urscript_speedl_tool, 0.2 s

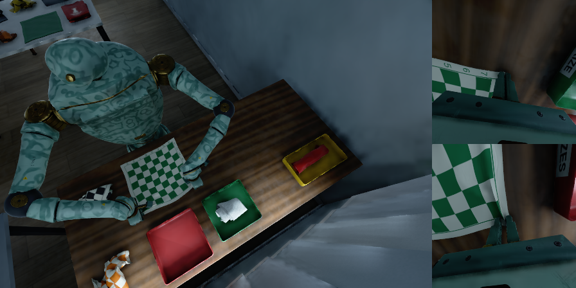R -367 991 91, 0 100 1, 49 0 -87, 12. L -111 991 245, -1 100 -1, 51 0 -86, 2. Base. Camera 1005, 0 91 42, 100 0 0

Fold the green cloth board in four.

speedl(in_tool([-0.002, -0.004, 0.000, 0.02, -0.03, 0.00]), a=5) # right
rq_move(235) # right
speedl(in_tool([0.000, 0.000, 0.000, 0.00, 0.00, 0.00]), a=5) # left
rq_move(247) # left
set_base([0.000, 0.000, 0.00])
